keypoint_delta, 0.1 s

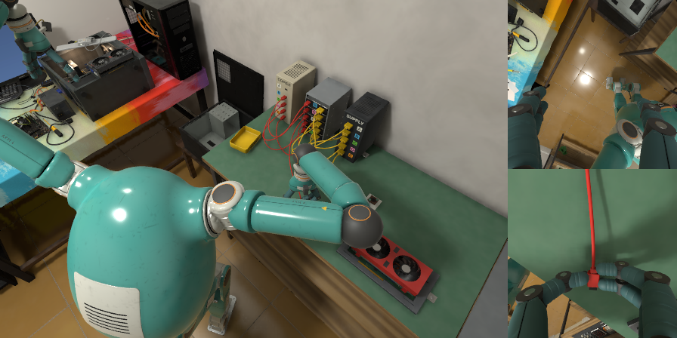R 129 893 539, 2 99 -11, 99 -1 12, 10, tips 0 -13 128, 12 13 129, -12 15 130. L -635 501 782, 0 100 0, 97 0 -25, 126, tips 0 75 145, 12 -74 147, -12 -74 147. Base. Camera 1722, -3 79 62, 100 4 0

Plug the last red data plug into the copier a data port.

R472477537518500498496501506t500508496i500495498m500492496 L500500501500501500500501500 B500500500
